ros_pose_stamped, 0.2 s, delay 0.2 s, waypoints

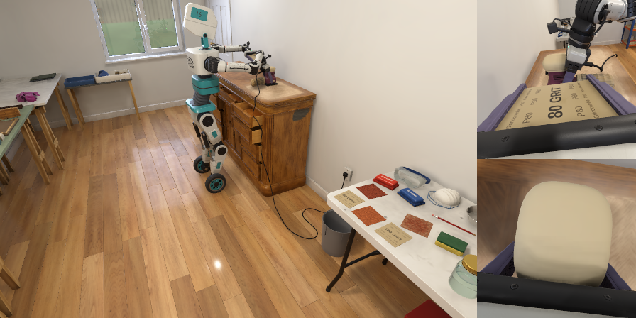R 630 -69 977, 37 0 -93, -4 -100 -1, 98. L 620 111 1125, 11 -94 -31, -99 -12 0, 111. Base. Camera -663 -2269 1669, 34 79 -52, 91 -42 -4
right_pose: {position: {x: 0.6299, y: -0.0686, z: 0.9769}, orientation: {x: -0.982, y: 0.020, z: -0.188, w: 0.001}}
right_gripper: {position: 0.0976}
left_pose: {position: {x: 0.6201, y: 0.1115, z: 1.1248}, orientation: {x: 0.605, y: -0.539, z: 0.439, w: 0.388}}
left_gripper: {position: 0.1113}
base: {forward: 0.0000, left: 0.0000, turn_left: 0.000}

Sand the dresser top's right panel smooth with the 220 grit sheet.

right_pose: {position: {x: 0.6540, y: -0.0719, z: 0.9540}, orientation: {x: -0.984, y: 0.021, z: -0.175, w: 0.000}}
right_gripper: {position: 0.0878}
left_pose: {position: {x: 0.6234, y: 0.1112, z: 1.1223}, orientation: {x: 0.606, y: -0.538, z: 0.438, w: 0.389}}
left_gripper: {position: 0.1000}
base: {forward: -0.0001, left: -0.0002, turn_left: -0.001}
